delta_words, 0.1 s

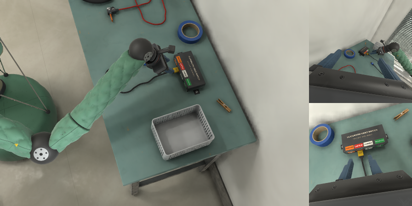R 135 1122 656, 57 80 19, 32 0 -95, 44. L 1 908 1037, 70 28 -66, -66 -13 -74, 110. Camera 1995, 6 92 40, 100 -7 0

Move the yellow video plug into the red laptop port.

R left 20 up 39 near 8 tipaway 0 L right 0 tipaway 0
